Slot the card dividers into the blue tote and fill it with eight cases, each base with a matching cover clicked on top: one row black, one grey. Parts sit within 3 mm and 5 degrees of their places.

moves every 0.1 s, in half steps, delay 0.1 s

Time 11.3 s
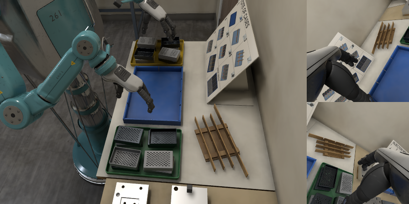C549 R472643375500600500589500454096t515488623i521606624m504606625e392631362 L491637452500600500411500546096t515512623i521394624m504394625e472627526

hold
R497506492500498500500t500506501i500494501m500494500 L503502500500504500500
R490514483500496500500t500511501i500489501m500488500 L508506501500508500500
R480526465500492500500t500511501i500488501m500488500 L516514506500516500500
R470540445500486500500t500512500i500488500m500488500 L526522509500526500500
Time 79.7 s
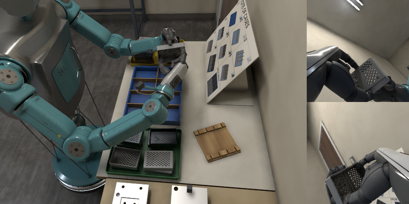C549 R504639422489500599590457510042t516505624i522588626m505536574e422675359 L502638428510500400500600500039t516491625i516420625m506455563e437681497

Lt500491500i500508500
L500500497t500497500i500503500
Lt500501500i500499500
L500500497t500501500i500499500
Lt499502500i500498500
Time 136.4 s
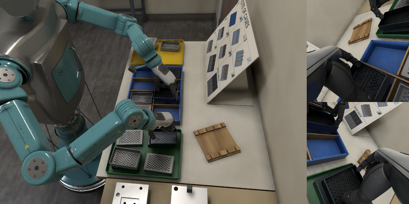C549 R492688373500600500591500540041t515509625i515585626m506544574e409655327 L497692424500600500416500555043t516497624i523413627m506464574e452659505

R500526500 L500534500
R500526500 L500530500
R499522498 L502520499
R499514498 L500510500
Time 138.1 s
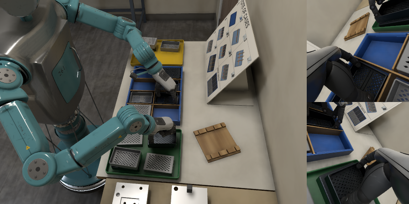C549 R491694373500600500591500541050t516500625i521592626m505538572e408657328 L497699424501600500416501554043t516497624i523413627m506464574e451663506

Rt499492498m500499501
Rt500493498i500506499m500499501
Rt500494499i498506499m500499501
Lt499497500i493496498m501492501
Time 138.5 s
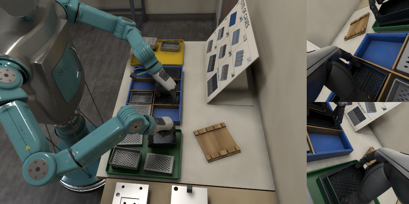C549 R491694373500600500591500541049t515499624i522591626m505536573e408657328 L497699424501600500416501554043t516497624i523413627m506464574e451663506

R502496499 Lt499495500i493501498
R502486499 Lt499495500i494505498
R500466500 Lt499495500i497504499
R500448500 Lt499498500
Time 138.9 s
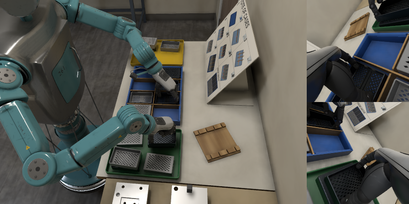C549 R492692373500600500591500541049t515499625i521591626m505536574e408656327 L497699424501600500416501554041t516492624i516416625m506456575e451663506

R500448500 Lt500493500i500505500m500500498
R500458500 Lt500499500i500502500m500500499
R500476500 L500496500t500495500i500506500
L500490500t500501500i500499500m500500501
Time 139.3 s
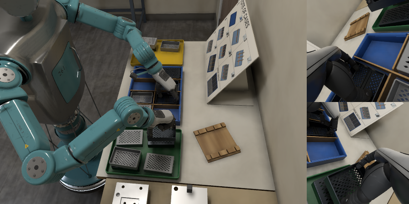C549 R492682373500600500591500541049t515499625i520591626m505536574e410653327 L497699424501600500416501554035t515488624i515419625m507456573e451663505

L500474500
L500460500e512476499
L500444500e514468499
L500436500
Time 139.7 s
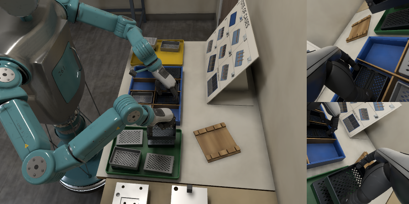C549 R492682373500600500591500541049t515499625i520591626m505536574e410653327 L497692424501600500416501554036t515489624i515419625m506456574e453658506

L500444500
L500462500
L500482500
hold
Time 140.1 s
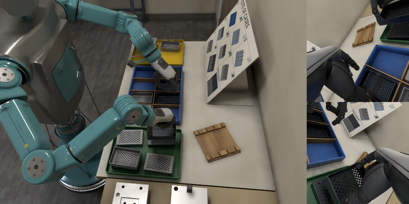C549 R492682373500600500591500541049t515499625i520591626m505536574e410653327 L497682424501600499416501554036t515489624i515418625m506456574e454654505

hold
hold
R501496504504500499500 L501496502497504500500t500505500i500494500
R503490510510500500500 L501492504493508497500t500511500i500489500
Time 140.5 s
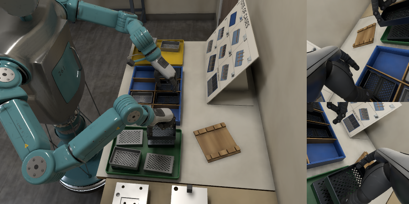C549 R492682373500600501591499541049t515499625i520591626m505536574e410653327 L497682424501600499416501555038t515489624i515417625m506456574e454654505

R504484516517500500500 L500486507485516493500t500514500i500485500
R508478521523498501500 L500482507481522491500t500511500
R508474524527498500500 L501478509479526491500
R508472529530498501500 L503478508477526489500i500499500
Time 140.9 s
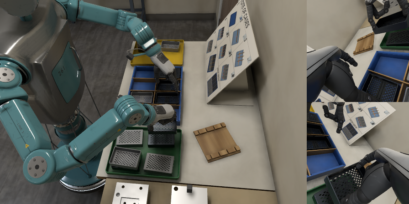C549 R493677378499599517591493541049t515499625i520591626m505536574e411653328 L498678425506599486426514566059t515503624i515403625m506456574e453657513

R509472530530498501500 L501478509477526489500
R509470530530498501500 L501476509476526490500
R509472530532498499500 L503476510474526491500
R509472530533498501500 L503476510474526491500
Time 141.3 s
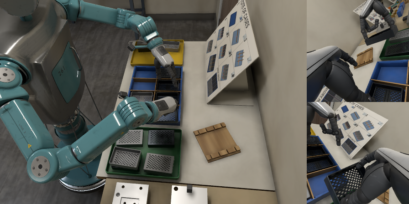C549 R495671386499592539590484540049t515499625i520591626m505536574e412656330 L498672426509594467442532575059t515504624i515403625m506456574e450660522

R509472530533498501500 L504476509473524493500
R509472530532496499500 L504476509473524493500
R509472530532496499500 L505476511473524493500
R508472531533498501500 L504474509470522492500
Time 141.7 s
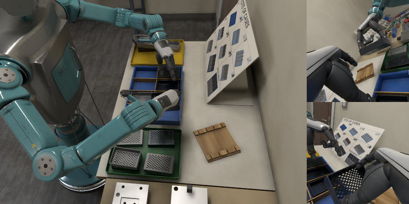C549 R497664393497580560589476538049t515499625i520591626m505536574e414659333 L499667428506585448458550576059t515504624i515403625m506456574e448662527

R509474530533498501500e508514514 L505474511468520493500
R511474532533498501500 L505474511468518493500
R511474532533498501500 L504474509468518493500
R509474533532498499500 L504472509467516492500
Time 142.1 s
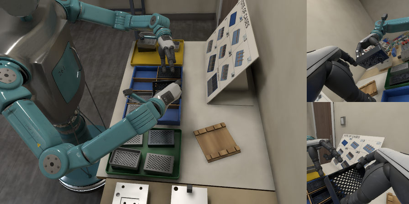C549 R499658401495563577589468532049t515499625i520591626m505536574e416663337 L500660429502570429471569567059t515504624i515403625m506456574e445668525

R509474533532498499500 L504470509466512490500
R507474534531498502500 L503470510464510491500
R509474533533498501500 L503470510464508491500
R509474533532498499500 L503470508466504490500
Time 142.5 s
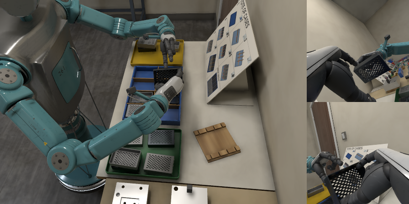C549 R500651408493543590589462525049t515499625i520591626m505536574e418668344 L500653431500549413481586548059t515504624i515403625m506456574e441674519

R509474533532498499500 L503472508466500490500
R509474533533498501500 L503472508466500490500
R510476535531498502500 L503470508466498487500
R509478533530498501500 L503470508466496487500e487516465
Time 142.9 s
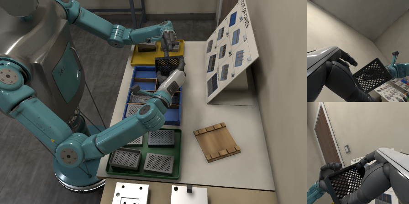C549 R502645416491521597589457517049t515499625i520591626m505536574e420673352 L501645433504525403489596525059t515504624i515403625m506456574e438679511

R508478531527498500500 L503472508468494486500e488512467
R505480528524498500500 L503476508470492485500
R505484521520500500500 L501480504477494489500
R505490514514500499500 L501486502485496493500
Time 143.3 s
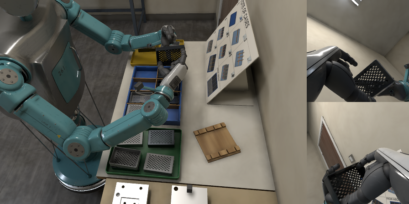C549 R504640422490503599589455510049t515499625i520591626m505536574e422676361 L502639434510503401498600503059t515504624i515403625m506456574e436682504

R503494508507500500500
hold
hold
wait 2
L500502497497502500500t500497500i500504500
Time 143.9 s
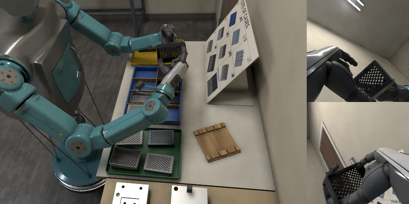C549 R504639423490500600589455509049t515499625i520591626m505536574e422677362 L502638434510500401500600500059t515504624i515403625m506456574e436682503

L501504492494504499500t500494500i500506500
L503504483493504500500i500506500
L502504479493502500500t500495500i500506500
L501500477494502499500t500495500i500506500
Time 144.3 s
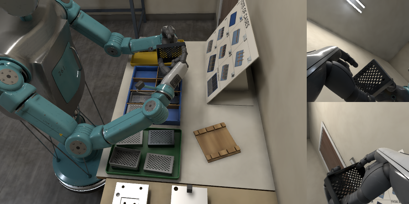C549 R504639423490500600589455509049t515499625i520591626m505536574e422677362 L502639432508496400500600496051t515498624i515409625m506456574e436681498

L500500480t500495500i500506500
L501500487t500495500i500506500
Lt500495500i500501500
Lt500499500i500502500
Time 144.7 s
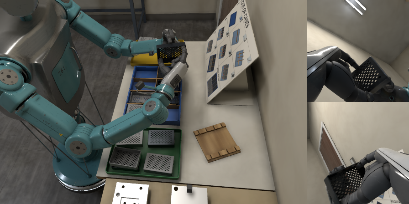C549 R504639423490500600589455509049t515499625i520591626m505536574e422677362 L502639428507494400500600494043t515493624i515414625m506456574e437680496

Lt500495500i500506500m500500499
Lt501492500i501511500m500500497
Lt501490500i501512500
Lm500500497
Lt500489500i501512500m500500497
Rt500501500i495498500m501508500 Lm500500497
Rt500506499i495496499 Lm500500497
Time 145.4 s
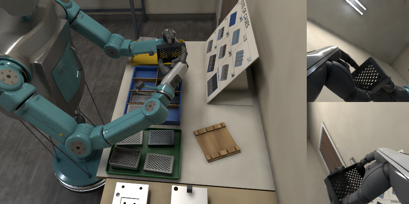C549 R504639423490500600589455509050t515499625i520591626m505536574e422677362 L502639428507494400500600494041t515492624i515416626m507456570e437680496

R500500503t500509500
Rt500503500i498497500m500502501 Lm500500497
Rt500501500
R500500500t500503500i500494500m500500499
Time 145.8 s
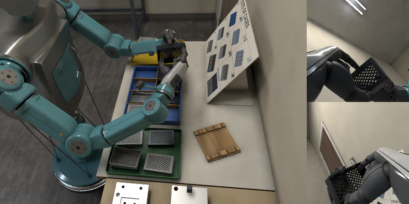C549 R504639423490500600589455509046t515505625i515586626m506544574e422677362 L502639428507494400500600494041t515492625i515417626m507456566e437680496

Rt500501500i500499500m500500501 Lm500500497
R501500492m500500501
R500500480t500501500m500500501
R502500462 L501500502
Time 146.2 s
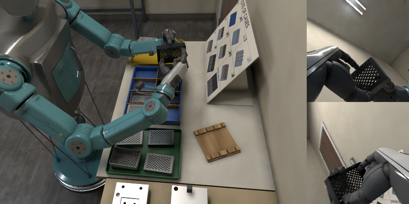C549 R504639421490500600589455509043t515506625i515585626m506544575e422677362 L502639428507494400500600494041t515492625i515417626m507456563e437680496

R501502447497500500500 L501500504501500502500
R494508437490500500500 L501504512507500500500
R484514437481502501500 L499510516514502499500
R475522444474504501500e469486433 L499516516522502499500
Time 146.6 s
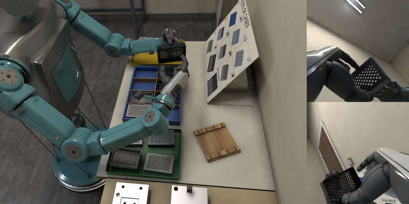C549 R503641409491507599589456511042t515507625i515585626m506544575e420675354 L503640430507500400500600500041t515492625i515417626m507456563e437680499

R466526453468506503500e463484431 L498522511529502499500t502489499m500499499
R461530456465506503500e458484434 L499522508534504500500
R461530456465504503500 L499522508537504500500
R461530456465504503500 L499524508536504499500
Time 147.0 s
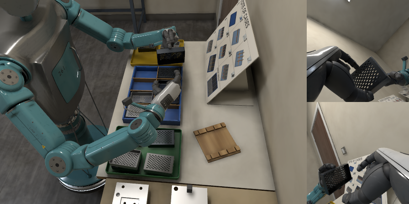C549 R495648398495531595590461518042t515507625i515585626m506544575e411671340 L502646433505524403500597524041t516492624i515417626m507455562e440678509

R461530456464504501500 L500524507536504499500
R461532456464504501500 L500524507537504500500
R461530456464506504500 L500524507537504500500e520466538
R462530458464506504500 L500526507536504499500e521464532
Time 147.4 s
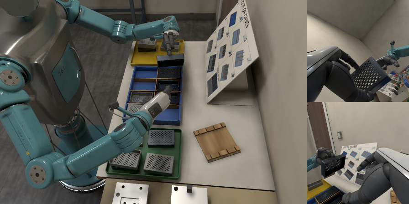C549 R487655389498555583592468524042t515507625i515585626m506544575e402665329 L502652434502549413502587549041t516492624i515417626m507455562e444672517

R461530459464504501500 L499526506536504499500
R461532459464504501500 L499526506537504500500
R462532458465504503500 L499524506537504500500
R462530458465504503500 L499526506536504499500
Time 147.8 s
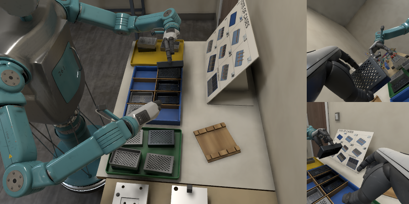C549 R479663379500575566593476527042t515507625i515585626m506544575e392658321 L502659436500571429504571571041t516492624i515417626m507455562e448664521

R462532461465506503500 L501526504536504499500
R462532461465506503500 L501526504537504500500
R461532459464506504500 L500528503537504500500
R461532459462504502500 L500530503538504498500
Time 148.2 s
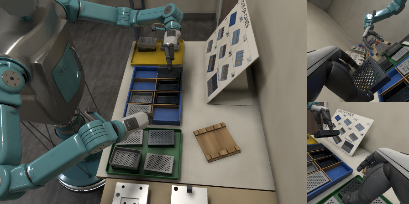C549 R471671369501590543595485528042t515507625i515585626m506544575e383650315 L502665438498587451506549587041t516492624i515417626m507455562e452657520

R462534461464504501500 L500532503538504498500t499489500
R462538461465506503500 L498536504536502499500
R464542460465506503500 L498538504537502500500
R466546463465504503500 L500538503537504500500
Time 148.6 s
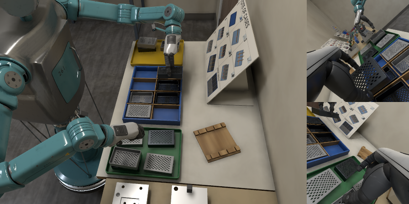C549 R463679359501598518596494527042t515507625i515585626m506544575e374640312 L501674440498597477508523597041t515492624i515417626m507455562e455651517

R468544466470504502500 L500538503536504499500
R475534476478504501500 L500542503532504499500
R485520486487502502500 L500542503526502499500e506486478
R494508495 L498538501519502499500
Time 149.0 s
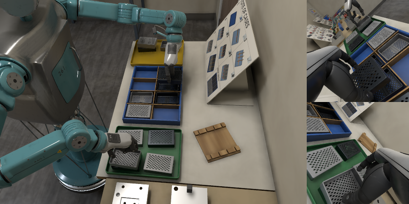C549 R457687353500600501597500525042t515507625i515585626m506544575e371634311 L501683441497600501511500599041t515492624i515417626m507455562e457647511

R499504498498500501500 L500528500
L500516500503500500500
hold
R500498500 Lt501489500
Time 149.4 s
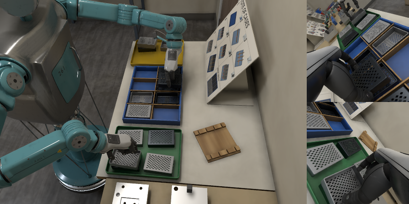C549 R457687353500600500597500525042t515507625i515585626m506544575e371635311 L501687442497600505511495599041t515492624i515417626m507455562e457648510

hold
R500500500 L499500498
R500504500 L496506498503500500500
R500510500 L492510499504500502500
R500516500 L490512500504500502500
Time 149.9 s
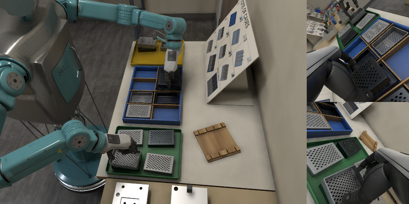C549 R457688353500600500597500525042t515507625i515585626m506544575e371635311 L500688441497600506511494599041t515492624i515417626m507455562e456648509

R500522500 L490512500504500502500
R500524500 L494512499
R500524500500502500500 L497510500
R500518500 L500508500
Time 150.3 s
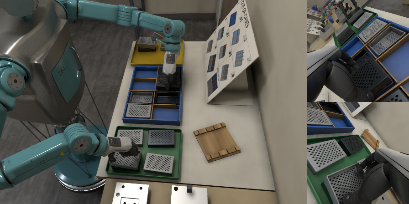C549 R457693353500600500597500525042t515507625i515585626m506544575e371637311 L499690441496600508511492599041t515492624i515417626m507455562e456649509

R500512500 L501506502
L498504501
L495502504
L496500505
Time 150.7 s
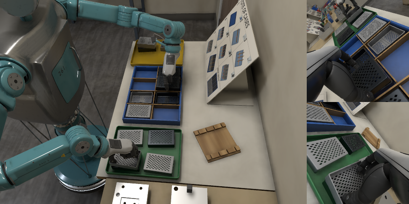C549 R457694353500600500597500525042t515507625i515585626m506544575e371638311 L498691442496600508511492599042t515493625i515416626m507455562e456650510

L499500506
L498502504495500496500
L496504505489500495500
L497506507487498495500t502488500i500511499
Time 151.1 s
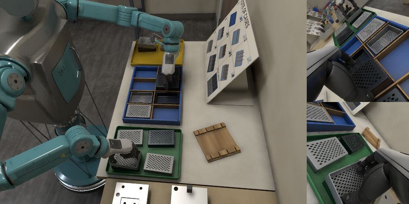C549 R457694353500600500597500525042t515507625i515585626m506544575e371638311 L498692443498600504511496599042t515493625i515416626m507455562e455652513

L499508506488500494500
L500506503492500496500
hold
L502500499
